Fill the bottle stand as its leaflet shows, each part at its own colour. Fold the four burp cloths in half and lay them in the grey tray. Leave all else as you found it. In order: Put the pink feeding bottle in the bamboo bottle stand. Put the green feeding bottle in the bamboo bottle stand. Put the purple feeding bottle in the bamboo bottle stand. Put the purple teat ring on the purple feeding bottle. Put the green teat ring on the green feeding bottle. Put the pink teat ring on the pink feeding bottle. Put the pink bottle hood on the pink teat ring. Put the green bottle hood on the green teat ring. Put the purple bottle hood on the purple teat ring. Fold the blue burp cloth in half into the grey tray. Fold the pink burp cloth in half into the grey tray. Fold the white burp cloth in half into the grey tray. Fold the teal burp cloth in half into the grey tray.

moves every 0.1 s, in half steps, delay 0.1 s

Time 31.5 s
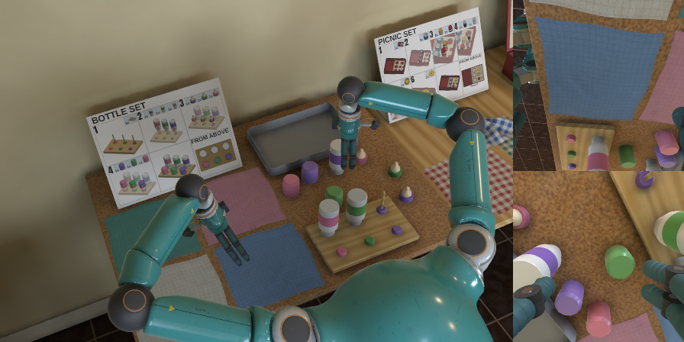C547 R548808554500600500493500400076t500453645i512546646m488546646e616759525 L466805476528595514456500590126t500575645i512426647m488426647e427755398

R488502582500500500500
R488504573
R491518552
R494532532
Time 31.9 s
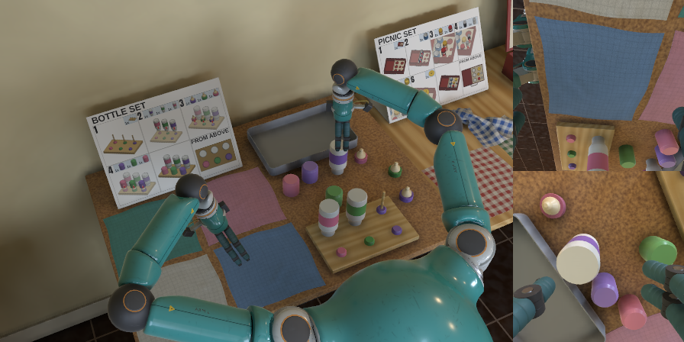C547 R546809572500600499494499400076t500453645i512546646m488546646e602762526 L466804476528595514456500590126t500575645i512426647m488426647e427755398

R499536516
R498534505
R501522502
hold
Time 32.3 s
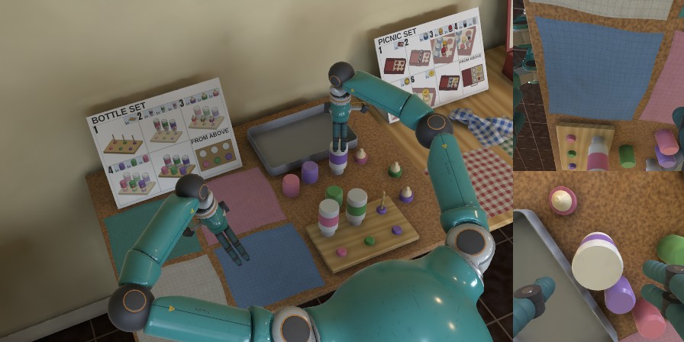C547 R545816577500600500494500400076t500453645i512546646m488546646e599766527 L467804476528595514456500590126t500575645i512426647m488426647e427755398

hold
R499500498
R499502498t500504500i500496500m500496500
R500516500t500508500i500494500m500494500
R501530502t500503500i500497500m500497500
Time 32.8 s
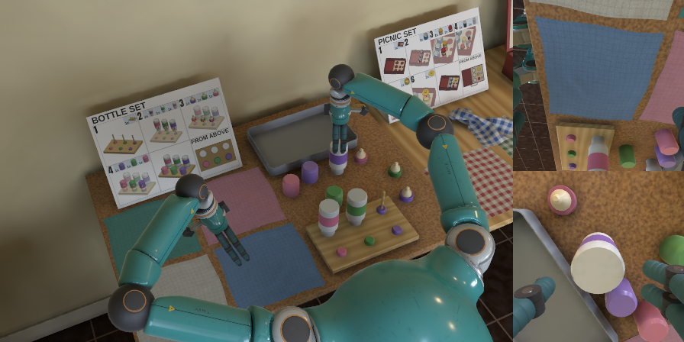C547 R545817577500600500493500400075t500453645i512545646m488545646e600766527 L466804476528595514456500590126t500575645i512426647m488426647e427755398

R503536501t500509500i500493500m500493500
R502536499t500499500i500500501m500501500
R502532499i500501500m500501500
R500528500
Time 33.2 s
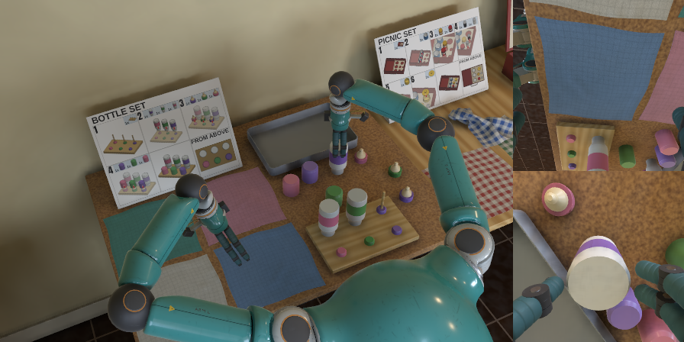C547 R545824577500600500493500400061t500461645i512540646m488539646e601769528 L466805476528595514456500590126t500575645i512426647m488426647e427755398

R501522502
R500520500
R500512500
hold
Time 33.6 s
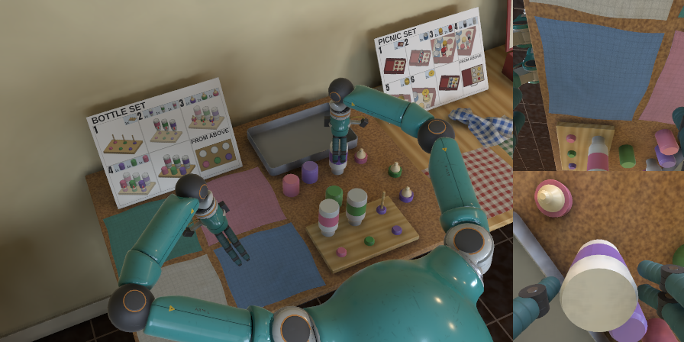C547 R545830577500600500493500400067t500458645i512542646m488541646e602772528 L466804476528595514456500590126t500575645i512426647m488426647e427755398

hold
Rt500504500i500496500m500496500
Rt500505500i500495500m500495500
Rt500505500i500495500m500495500
Rt500505500i500495500m500495500
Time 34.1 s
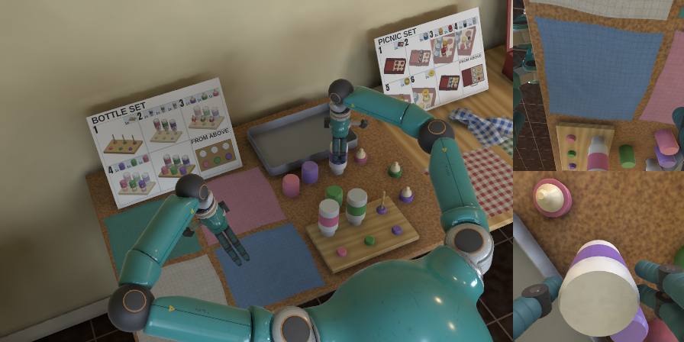C547 R545830577500600500493500400060t500461645i512539646m488538646e602772528 L466804476528595514456500590126t500575645i512426647m488426647e427755398

Rt500505500i500495500m500495500
Rt500505500i500495500m500495500
Rt500505500i500495500m500495500
Rt500499500i500495500m500500501
Rt500509498i500494499m500494499
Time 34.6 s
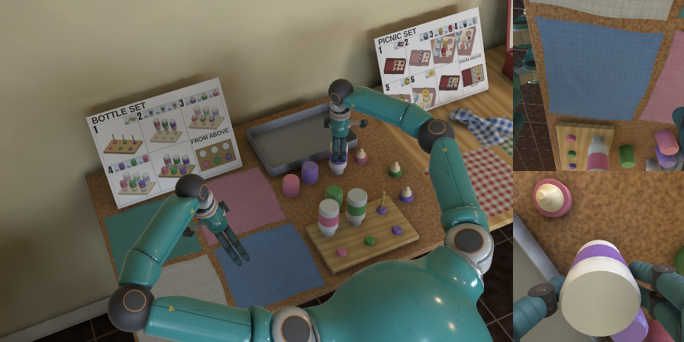C547 R545830577500600500493500400050t500466646i512533647m488533647e602772528 L466805476528595514456500590126t500575645i512426647m488426647e427755398

Rt500520495i500487497m500486497
Rt500528491i500481495m500480494
hold
Rt500527492i500479495m500479495
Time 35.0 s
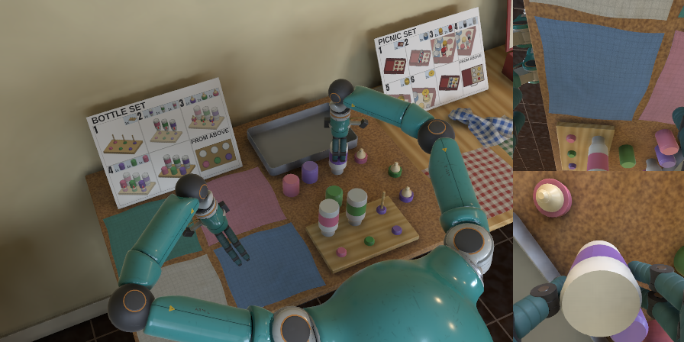C547 R545830577500600500493500400047t500468645i512532646m488532646e602772528 L466805476528595514456500590126t500575645i512426647m488426647e427755398

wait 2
R500478500
R502454499
R503434496
R506426490
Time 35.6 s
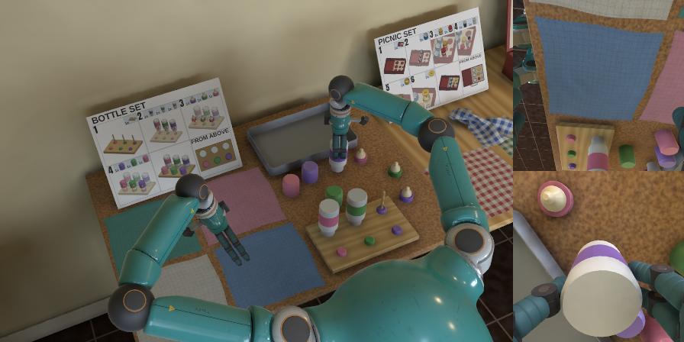C547 R546825577500600500493500400046t500468645i512532646m488532646e602770528 L466805476528595514456500590126t500575645i512426647m488426647e427755398

R519428472
R533436454
R540442443
R544446437
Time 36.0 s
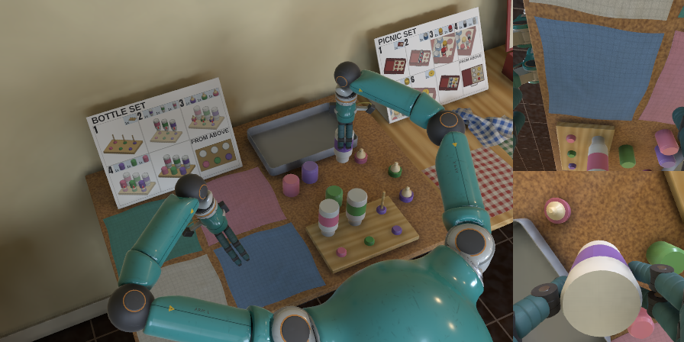C547 R549810571500600500493500400046t500468645i512532646m488532646e608762526 L466805476528595514456500590126t500575645i512426647m488426647e427755398

R545450434
R545456434
R545470430e565480478
R544486423e566484475
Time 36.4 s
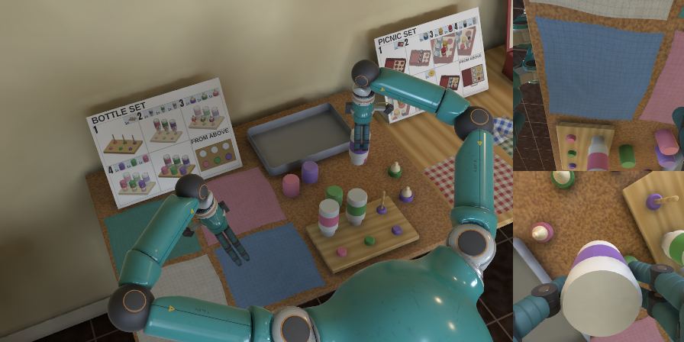C547 R559799557500600500493500400046t500468645i512532646m488532646e623757522 L466805476528595514456500590126t500575645i512426647m488426647e427755398

R543494422
R542500424
R536502434500500500500
R529506447
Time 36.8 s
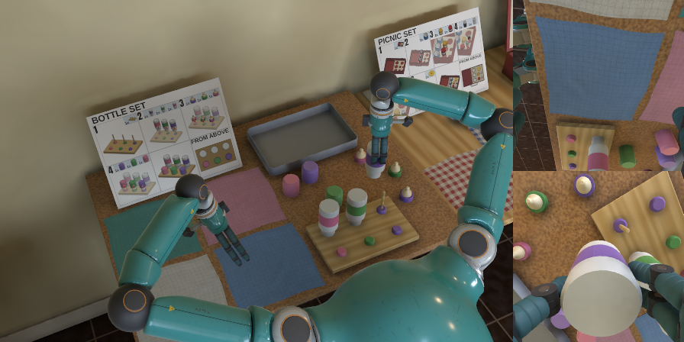C547 R568797540500600500493500400046t500468645i512532646m488532646e638755517 L466805476528595514456500590126t500575645i512426647m488426647e427755398

R521512462
R514516475
R505510488
R501504497
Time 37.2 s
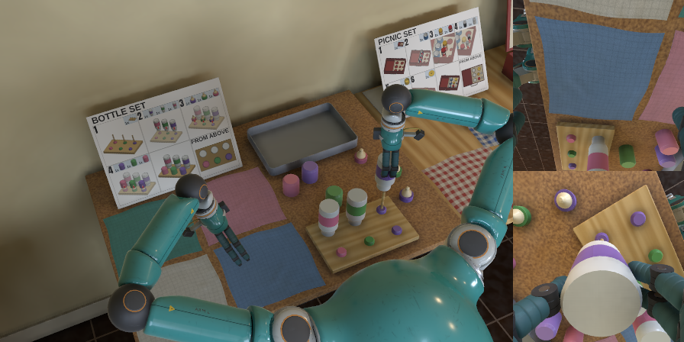C547 R573799531500600501493501400046t500468645i512532646m488532646e644756514 L466804476528595514456500590126t500575645i512426647m488426647e427755398

hold
hold
R500520500
R502542499
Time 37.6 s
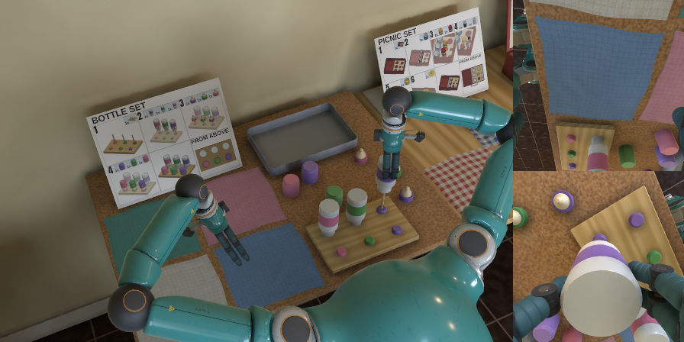C547 R573800530500600500493500400046t500468645i512532646m488532646e645756513 L466805476528595514456500590126t500575645i512426647m488426647e427755398

R503556501
R500560500
R500560500
R500554500e504506500
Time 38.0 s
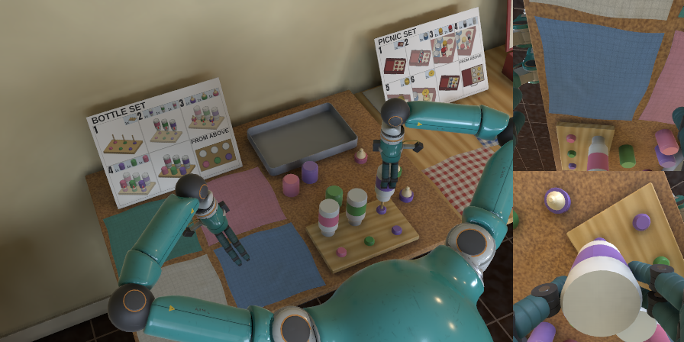C547 R574811530500600500493500400046t500468645i512532646m488532646e646759514 L467804476528595514456500590126t500575645i512426647m488426647e427755398

R500546500e503506501
R500538500
R502534499
R500526500
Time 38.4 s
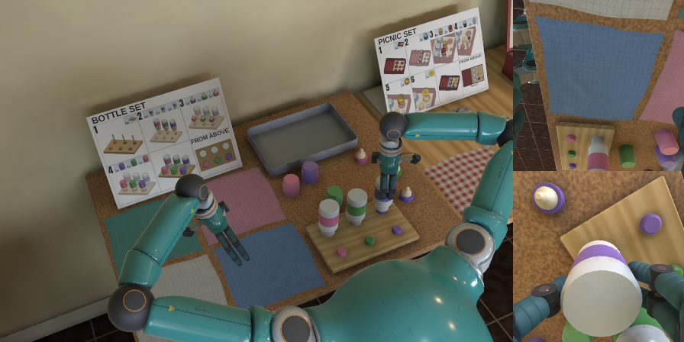C547 R574822530500600500493500400046t500468645i512532646m488532646e647762515 L466804476528595514456500590126t500575645i512426647m488426647e427755398

R500518500
R500512500
hold
R502510499
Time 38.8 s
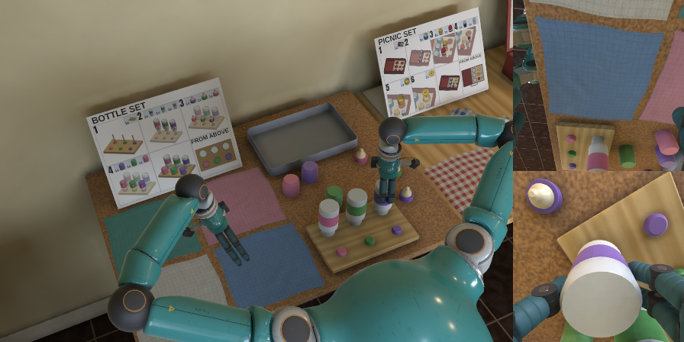C547 R574825530500600501493500400046t500468645i512532646m488532646e647763515 L466804476528595514456500590126t500575645i512426647m488426647e427755398

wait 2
Rt500514497i500489498m500489498
Rt500501500i500499500m500499500
Rt500499500i500501500m500501500
R502510499t500498500i500503500m500503500
Rt500497500i500504500m500504500
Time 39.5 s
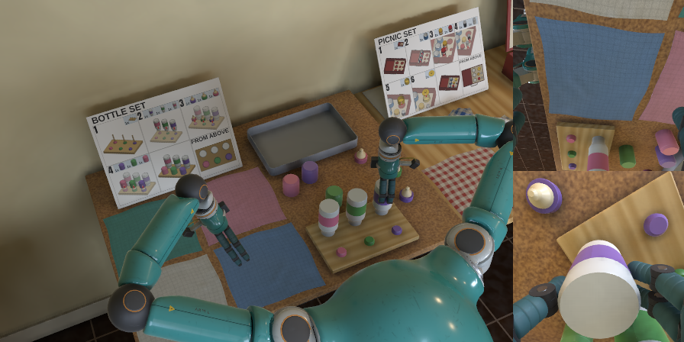C547 R574826530500600500493500400050t500466645i512533646m488533646e647763515 L466805476528595514456500590126t500575645i512426647m488426647e427755398

Rt500492500i500508500m500508500
Rt500489500i500509500m500510500
Rt500492500m500507500
Rm500504500
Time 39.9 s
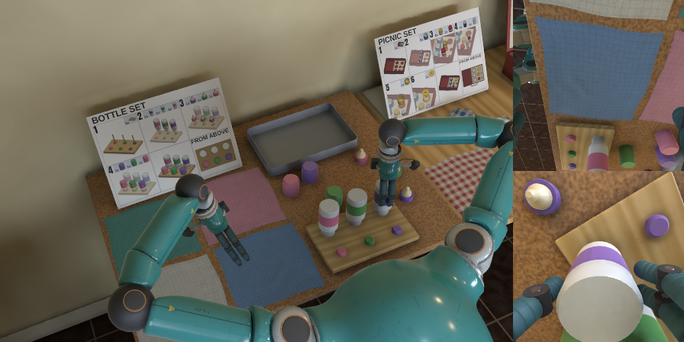C547 R574827530500600500493500400064t500459645i512540646m488540646e647763515 L467804476528595514456500590126t500575645i512426647m488426647e427755398

hold
hold
hold
R500480500
R500458500
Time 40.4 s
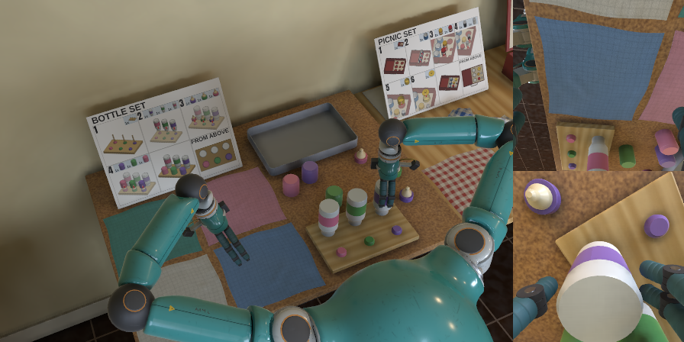C547 R574826530500600500493500400071t500455645i512543646m488544646e647763515 L466804476528595514456500590126t500575645i512426647m488426647e427755398

R500440500
R504432503
R516440514
R532454526
